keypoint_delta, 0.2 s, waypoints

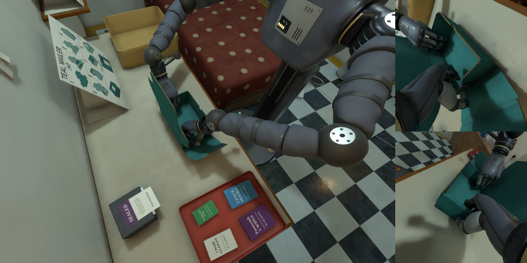R -96 682 526, 0 100 0, 55 0 -83, 9, tips 16 42 121, 21 65 125, 4 65 125, -12 64 121, -27 63 110. L -7 683 326, -22 91 -36, 51 -21 -83, 18, tips 17 -24 107, 17 -70 108, 6 -43 73, -10 -40 63, -22 -40 58. Camera 1513, 3 88 48, 100 -3 0

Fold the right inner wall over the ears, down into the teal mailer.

R500500500505500493495500507t503526486i499478492m500489495r500495498l500500500 L501459510510503503500502508t500501500i500499500m500500500r500500502l500500501
